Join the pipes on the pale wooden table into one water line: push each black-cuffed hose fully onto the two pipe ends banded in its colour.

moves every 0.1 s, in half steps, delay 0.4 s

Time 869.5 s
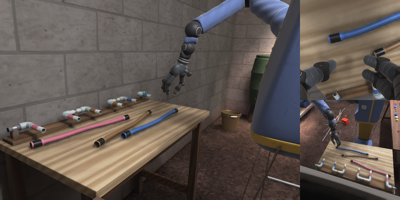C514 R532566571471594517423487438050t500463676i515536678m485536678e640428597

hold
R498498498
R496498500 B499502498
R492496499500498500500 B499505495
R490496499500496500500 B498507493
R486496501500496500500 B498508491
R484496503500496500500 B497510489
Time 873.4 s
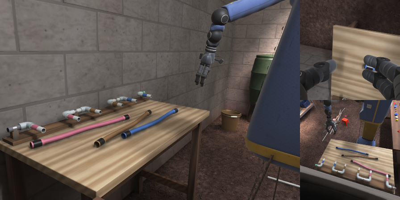C514 R580550576487597523456515411050t500463676i515536678m485536678e689422564

R556490507504484498500
R543492508504486500500e573590490
R539494508506488501500e571604492
R530496505504490500500e553598497
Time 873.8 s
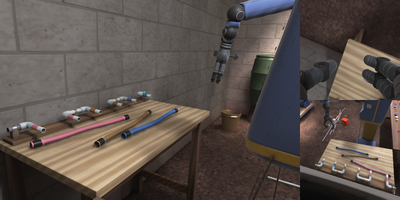C514 R600545579487596525475522406050t500463676i515536678m485536678e713432558

R518498502504494500500e532574499
R510498501502498500500e522556500
R506498499502498500500e518556502
R506498499502496502500e514558499
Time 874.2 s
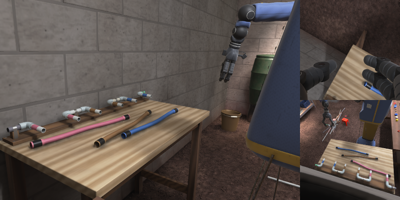C514 R610543582483595527485524404050t500463676i515536678m485536678e731451556

R504498498e516552499
R506496501502498502500e514540495
R506498499502496502500e517528489
R506496499e517522489
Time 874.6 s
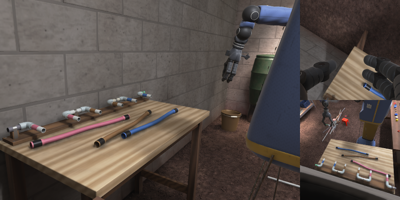C514 R613544582481594527488525404050t500463676i515536678m485536678e736463555

R506498499502498502500e515522489
R504498500502496502500e517516487
R502500500502494504500
R504500502503492508500
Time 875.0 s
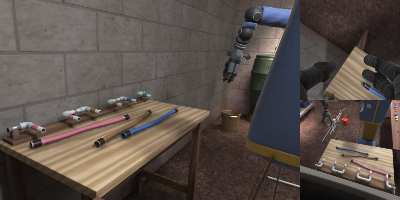C514 R615544583478594528490526404050t500463676i515536678m485536678e739468554

R508500503503492510500
R504500502503490514500
R496504504503490516500
R488506505505490516500
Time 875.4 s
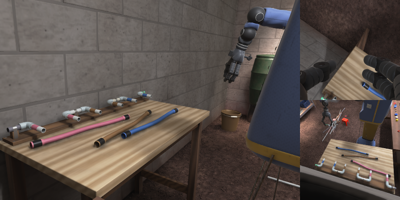C514 R616544583476593528493527404050t500463676i515536678m485536678e743470551

R478506504505490514500
R470506499503490512500
R462506499503490512500
R456506496503490510500
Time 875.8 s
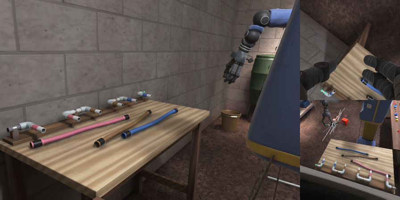C514 R616545584466590528497529404050t500463676i515536678m485536678e750457540

R450508494503490506500
R444508493504490502500
R438510492506488501500
R439512490506488499500
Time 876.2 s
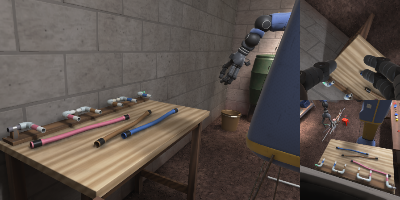C514 R610547585456586527501531405050t500463676i515536678m485536678e752458539

R443512491505490494500
R447510491505492492500
R452510494505492492500
R457508492505494492500e430592546
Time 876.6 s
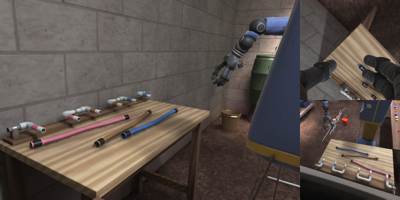C514 R599550585452584526508533406050t500463676i515536678m485536678e747470548

R461508490505494490500e430570542
R465506491505494490500e439548535
R472506494503494490500e454528526
R476506494503496492500e462508521
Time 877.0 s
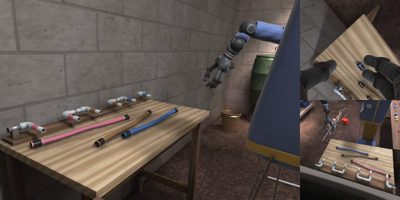C514 R587553584453585525516536408050t500463676i515536678m485536678e733495560

R476506494503496492500e470492519
R478504494503496492500e474482518
R480502494503496492500e476476516
R483504492501496494500e479476512
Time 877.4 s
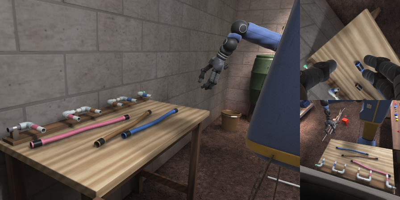C514 R580555582457587525523537410050t500463676i515536678m485536678e720506568

R483504492501496494500e483476511
R482504494503496494500e477476512
R478506494503496492500e471470515
R478506494503494490500e464468517
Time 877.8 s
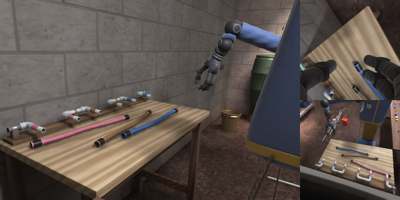C514 R576557582461589525528537411050t500463676i515536678m485536678e712504573

R476502494503494490500e464464517
R479508492501494490500e465470515
R478506494501494490500e465468515
R476506494503494490500e465468515
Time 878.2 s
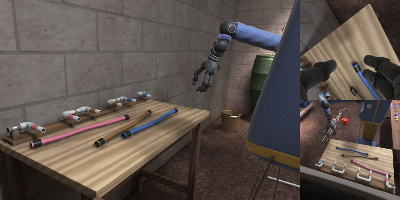C514 R572559581464590525532537413050t500463676i515536678m485536678e705499576

R475512492503494488500
R469514489503492484500
R463518491504490482500e424436517
R461514490504490480500e418432517
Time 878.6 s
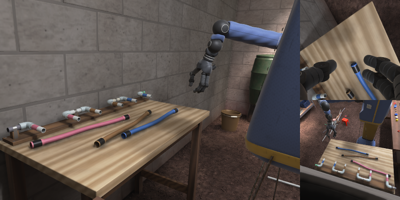C514 R567561580470592524539535415050t500463676i515536678m485536678e697491580

R457518490504488476500e396428515
R451522488504484472500e375426511
R449530487503484468500e359430503
R449530487503484466500e354436497
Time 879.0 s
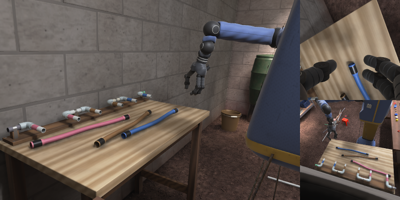C514 R561565579478594525547533418050t500463676i515536678m485536678e683483584

R449532487503484466500e345442486
R453534488503484466500e347454478
R453534488501484466500e346464470
R453538488501484468500e347474462
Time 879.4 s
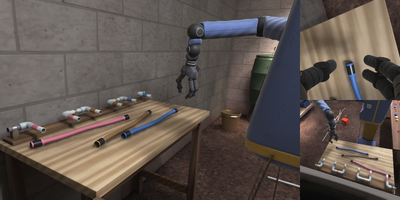C514 R552570577494596526561524424050t500463676i515536678m485536678e657468586

R455536488501486470500e355480457
R461532488500488474500e374484455
R473522492499492484500e413488464
R488508495
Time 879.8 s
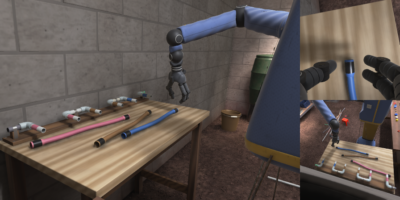C514 R542578575515595527573508432050t500463676i515536678m485536678e624457581

R498498498502500498500
hold
R500498496500500500500
R505504494498498502500t500505500i500496500m500496500e508498503
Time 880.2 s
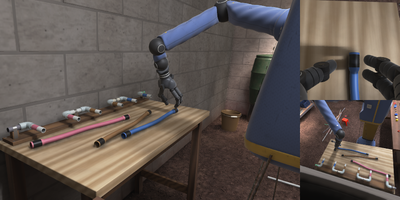C514 R534586574530591529579493439050t500463676i515536678m485536678e598452572

R515512491493498505500e520486504
R521520492491498507500i500496500m500496500e529490509
R522530496489496509500t500505500i500496500m500496500e540510520
R518532500491496507500t500505500i500496500m500496500e536524521
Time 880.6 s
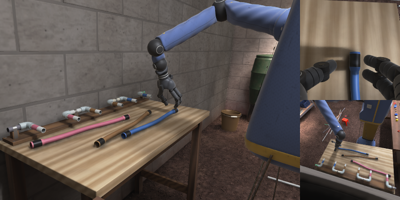C514 R534586574531591529579493439050t500463676i515536678m485536678e596452572

R512526503i500496500m500496500e519524514
R504514500t500505500i500496500m500496500e505516507
Rt500504500i500496500m500496500e502510504
Rt500504500i500496500m500496500
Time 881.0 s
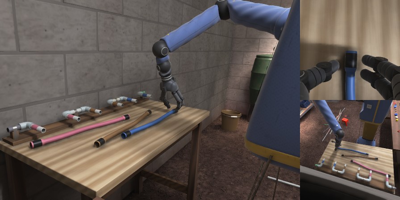C514 R537591572526593525581493441040t500468676i515531678m485531678e602450573

R502500498t500504500i500496500m500496500
Rt500504500i500496500m500496500
Rt500504500i500496500m500496500
Rt500499500i500501500
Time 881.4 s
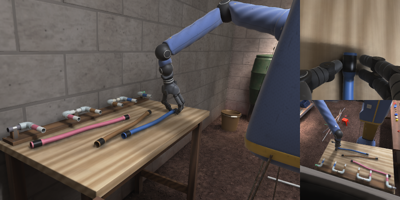C514 R538595573524594523581493442031t500473676i515527678m485528678e604453575

Rt500499500m500496500
Rt500505498i500496499m500497499
Rt500516495i500488497m500490497
Rt500524490i500481494m500483494
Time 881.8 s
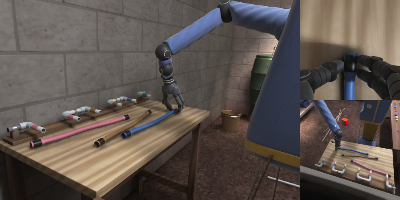C514 R539595573524594523581493442024t500478677i515523678m485525678e604453575

Rt500525489i500480493m500480493
hold
R498490502500498500500m500480493
R495474508500492500500m500481493
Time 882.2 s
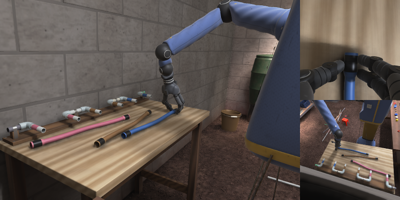C514 R539595573524594523581493442021t500479676i515522678m485524678e604453575

R493458515500482500500t500522490i500482493m500482494
R488446521502472500500t500517493i500487495m500487496
R486448527502466500500e519464494
R483460531500464500500e518472496
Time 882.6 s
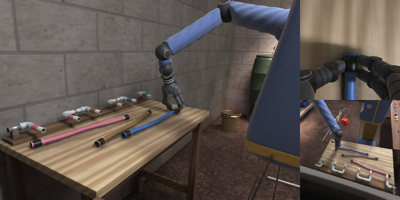C514 R538595573524594523581493442019t500481676i515522678m485523677e604453575

R483474531500464500500e518484500
R483484533502464500500e518492504
R483490533502464500500e518498506
R483492531500464500500e523508510
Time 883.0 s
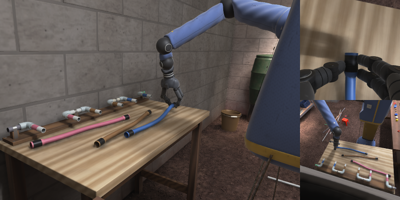C514 R536585578520594527591493458019t500481676i515522678m485524678e608446574

R483494531500462500500e534526519
R483496533502462502500e538532521
R483498535502464502500t500518492i500485495m500485495e536530519
R481498534502464502500t500520491i500483494m500483494e538538521
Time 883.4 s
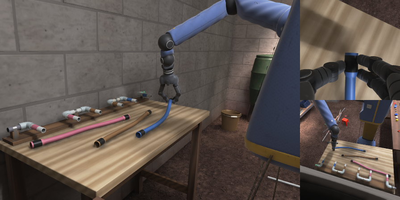C514 R532582586512594532598493483019t500481676i515522678m485524678e611442574

R481498534502462500500t500519492i500484495m500484495e540546524
R479500532500462500500t500518492i500485495m500485495e542552524
R479500534500464502500e540546520
R481502536500464502500e537538515
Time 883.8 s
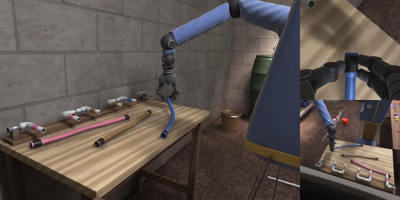C514 R528582593503594534599493510019t500481676i515522678m485524678e618447577

R479500536502464502500t500520491i500483494m500483494e533540515
R479502534500462500500i500484494m500484494e531544515
R479504536500462500500i500483494e523530510
R479504536500462502500t500519492i500484495m500484495
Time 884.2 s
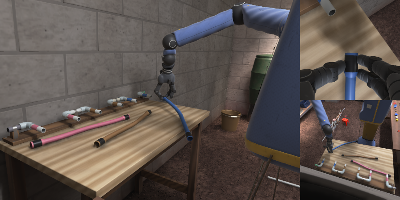C514 R523582601494594534593493537019t500481676i515522678m485524678e626455582

R479500538500464502500t500520491i500483494m500484494
R479502538502464502500t500523489i500481493m500481493
R477502534502464500500t500524489i500480493m500480493
R479502530500468500500
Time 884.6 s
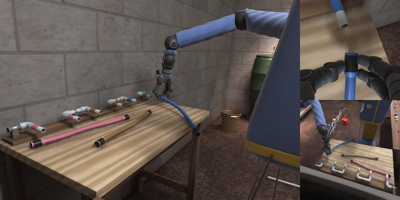C514 R518583610485594531579493560019t500481676i515522678m485523678e632462584

R484498521500478502500t500522490i500482493m500482494
R493498507500490502500t500517493i500486495m500486495
R500496500
Rt500518493i500485495m500485495
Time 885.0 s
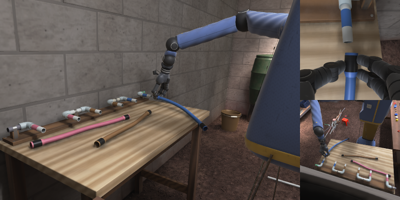C514 R513585618477594526561493579019t500481676i515521678m485523678e634463584

Rt500521491i500483494m500483494
Rt500523489i500481493m500481493
Rt500525488i500480492
R502496496m500480493
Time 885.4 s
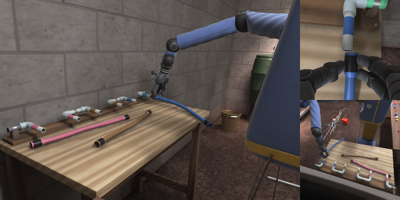C514 R511585621474594523553493585019t500481676i515521678m485523678e634464585

Rt500524489
R502496498
hold
hold
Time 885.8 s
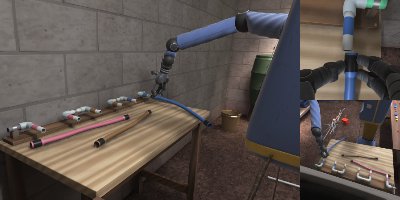C514 R511585621474594524553493585019t500481676i515521678m485523678e634464585

R500496496
R497494494
R495492491500500498500
R493490489
R493490489
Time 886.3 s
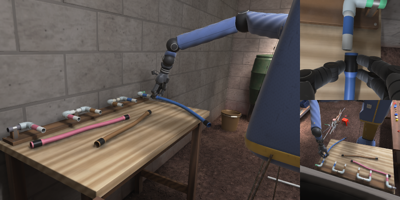C514 R512585621474594524553493585019t500481676i515521678m485523678e635464585

R495490490500502498500
R492492495
R490496501
R490498505
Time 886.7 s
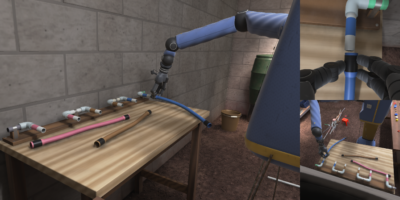C514 R511584620475594524553493584019t500481676i515521678m485523678e633464584

R492496503
R492496503
R490496503
R488496505
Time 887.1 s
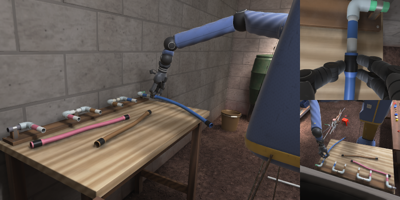C514 R509584620476594524554493584019t500481676i515521678m485523678e631463584

R486496505
R488496505
R488494505
R485494507
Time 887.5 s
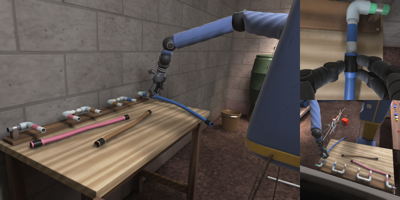C514 R507584621476594524554493584018t500481676i515521678m485523678e629463584

R483496509
R481496510
R500498498500500500500
R507496493
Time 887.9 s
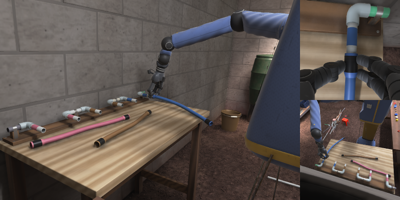C514 R506584622476594523554493584018t500481676i515521678m485523678e627464584

hold
hold
hold
hold
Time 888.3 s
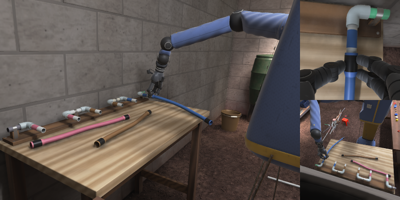C514 R505584622477594523554493584018t500481676i515521678m485523678e626464583

R500496496500498502500i500481493m500481493
Rt500514493i500489495m500488495
Rt500496499i500504499m500502499
R500496496500500500500t500483501i500514500m500512500
Rt500481501i500515501m500513500
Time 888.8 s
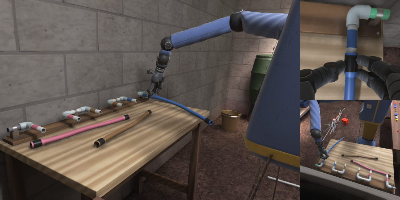C514 R505584622476594523554493584018t500481676i515521678m485523678e626464583

Rt500484501i500513501m500512501
Rt500494500i500505500m500505500
Rt500499500i500501500m500501500
hold
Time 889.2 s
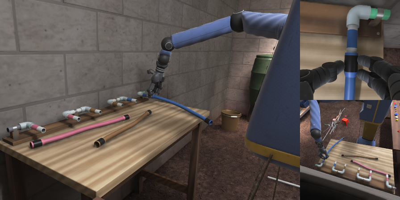C514 R505584622475594523554493584027t500476675i515525677m485526677e627464584

hold
R505474494
R511454487
R529448468498504498500
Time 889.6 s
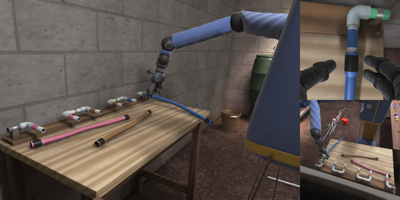C514 R505584622475594523554493584052t500461676i515536678m485537678e627464584

R549458446494508495500
R567474430494512495500
R578494419494512495500e554492503
R584508413498514498500
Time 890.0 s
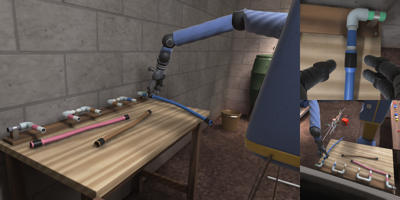C514 R506579621475594523554493584052t500462676i515536678m485537678e629462584

R584512409502514500500
R584512409504514502500
R584512409502514504500e568512502
R586512409498514504500e564510500
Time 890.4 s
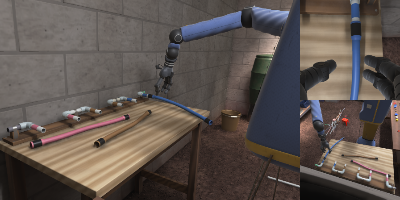C514 R521575606479595522560495580052t500462676i515536678m485537678e640458584

R584512411494512499500e556510499
R582512413487512493500e540508498
R582512415479514486500e530508499
R582512415474516478500e514504501
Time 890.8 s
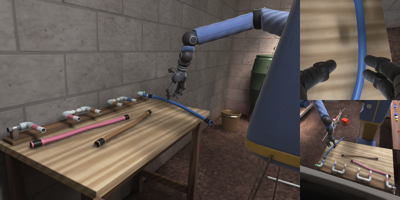C514 R539578587479594527569495573052t500462676i515536678m485537678e655459584

R582512415468516473500
R578512417467514469500e494502501
R573512422469514469500e488502501
R564514431476512474500e490508503
